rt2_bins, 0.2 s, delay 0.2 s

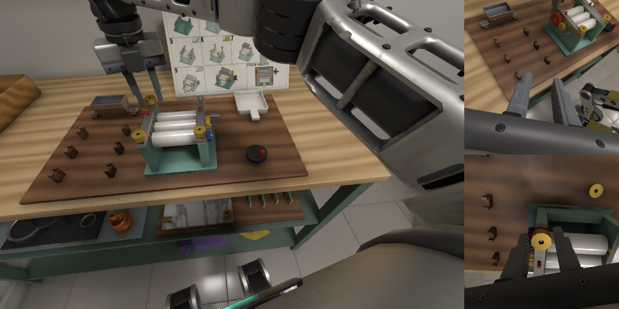R 530 36 932, 0 0 -100, 8 -100 0, 31. L 358 329 1040, 44 -63 -64, -82 -57 0, 26. Base. Head -19 50. Camera 113 -25 1167, 61 -21 -77, -32 -95 0

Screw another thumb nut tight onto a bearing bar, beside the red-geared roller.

0 128 128 128 128 128 216 184 128 128 128 128 128 128 194 128 128 128 128 128
